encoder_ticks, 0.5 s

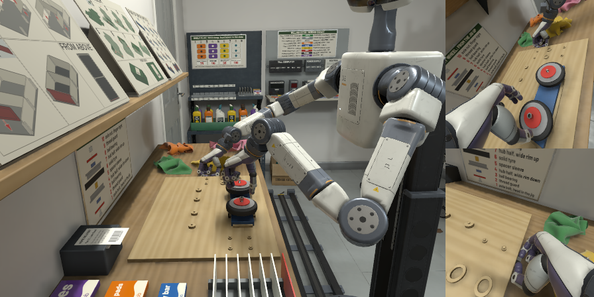R joints 42 59 -66 87 69 -27 36, 584 -299 -4, 0 42 -91, 100 -4 -1, 3, tips 18 33 106, 18 58 107, 6 44 72, -10 40 64, -21 39 57. L joints 29 26 -37 121 37 -87 12, 476 67 119, 0 1 -100, -76 65 1, 64, tips 15 -7 125, 24 -86 126, 6 -87 126, -10 -40 66, -21 -39 59. Torso joints 759. Base. Camera 550 966 522, -2 -96 -29, -100 3 -2
2521,2720,1298,3034,2832,1736,2455,3,18,33,106,18,58,107,6,44,72,-10,40,64,-21,39,57,2381,2347,1624,3420,2467,1063,2184,64,15,-7,125,24,-86,126,6,-87,126,-10,-40,66,-21,-39,59,759,0,0,2048

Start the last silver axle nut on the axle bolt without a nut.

2528,2731,1304,3053,2830,1721,2465,0,18,37,104,19,51,105,6,44,66,-10,40,60,-21,39,53,2381,2347,1624,3421,2467,1063,2184,64,15,-7,125,24,-86,126,6,-87,126,-10,-40,66,-21,-39,59,759,0,0,2048
